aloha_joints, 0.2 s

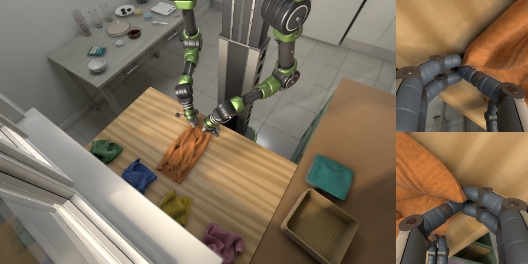R joints -26 -25 114 20 -52 163, 303 -54 816, -11 13 -99, -77 -63 0, 0, tips 0 -4 140, 12 8 144, -12 5 143. L joints -28 -26 114 21 -51 163, 294 49 816, -11 -13 -98, 76 -65 0, 0, tips 0 4 140, 12 -10 144, -12 -6 143. Torso joints 698. Base. Camera 820 407 1833, -40 -35 -85, -57 82 -7
[-0.480, -0.459, 1.990, 0.360, -0.890, 2.845, 0.00, 0.000, 0.004, 0.140, 0.012, -0.010, 0.144, -0.012, -0.006, 0.143, -0.453, -0.444, 1.981, 0.354, -0.903, 2.839, 0.00, 0.000, -0.004, 0.140, 0.012, 0.008, 0.144, -0.012, 0.005, 0.143, 0.698, 0.000, 0.000, 0.000]

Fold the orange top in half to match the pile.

[-0.483, -0.450, 1.975, 0.361, -0.884, 2.847, 0.00, 0.000, 0.001, 0.139, 0.012, -0.005, 0.142, -0.012, -0.002, 0.142, -0.456, -0.434, 1.966, 0.355, -0.898, 2.842, 0.00, 0.000, -0.002, 0.140, 0.012, 0.003, 0.143, -0.012, 0.003, 0.142, 0.698, 0.000, 0.000, 0.000]
